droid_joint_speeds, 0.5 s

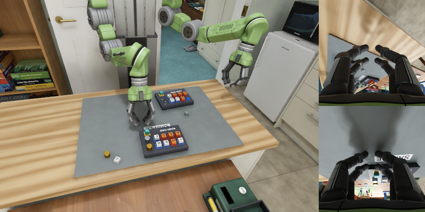R joints -19 11 25 78 134 118 68, 588 -49 39, 31 -1 -95, 1 100 -1, 14, tips 18 -15 146, 18 15 147, -18 15 147, -18 -15 146. L joints 34 -11 76 49 134 149 -57, 470 388 112, 13 -20 -97, 84 54 0, 14, tips 18 15 147, 18 -15 147, -18 -15 147, -18 15 147. Torso joints 727. Base. Camera 1118 -107 546, -76 18 -63, 20 98 4

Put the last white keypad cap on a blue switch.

[0.04, 0.09, 0.02, -0.07, -0.05, 0.06, 0.01, 0.89, 0.000, 0.000, 0.000, 0.000, 0.000, 0.000, 0.000, 0.000, 0.000, 0.000, 0.000, 0.000, 0.00, 0.00, 0.00, 0.00, 0.00, 0.00, 0.00, 0.88, 0.000, 0.000, 0.000, 0.000, 0.000, 0.000, 0.000, 0.000, 0.000, 0.000, 0.000, 0.000, 0.000, 0.000, 0.000, 0.000]
